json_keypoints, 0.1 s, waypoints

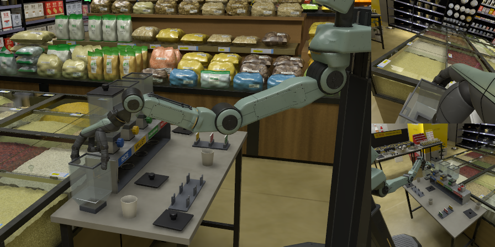R 954 -37 895, 23 26 -94, 75 -66 0, 96, tips 20 -3 149, 31 112 150, 8 112 150, -13 49 78. Base. Camera 1031 1436 1512, -26 -91 -32, -96 28 -1
{"arm": {"points": [926.1, -68.2, 1007.9, 910.1, 1.1, 895.3, 997.0, -75.0, 895.4], "thumb": [19.6, -2.7, 148.7], "index": [30.8, 111.7, 149.7], "middle": [8.4, 112.2, 150.0], "ring": [-13.3, 48.7, 77.8]}, "base": [0.0, 0.0, 0.000]}

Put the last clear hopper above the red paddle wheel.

{"arm": {"points": [926.7, -67.7, 1008.4, 915.5, -3.9, 895.6, 991.1, -70.3, 895.4], "thumb": [19.7, 20.2, 150.3], "index": [30.0, 100.8, 150.5], "middle": [8.4, 102.6, 149.7], "ring": [-13.3, 48.7, 73.8]}}
